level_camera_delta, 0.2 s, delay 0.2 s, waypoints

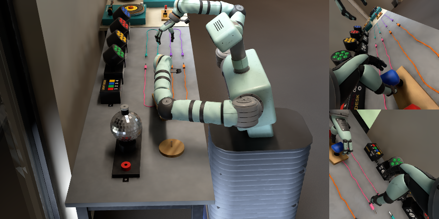R -8 932 1956, 0 100 0, -96 0 -28, 56, tips 13 5 105, 20 74 105, 5 74 105. L -34 1064 1730, 0 100 0, 25 1 -97, 56, tips 13 -5 104, 20 -74 106, 6 -74 105. Base. Camera 1149, -1 57 82, 100 1 0

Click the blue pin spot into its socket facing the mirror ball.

R500500501500500500501t499500500i500500500m500501500 L500500500500500499489t500494500i500504500m500506500 B500500500
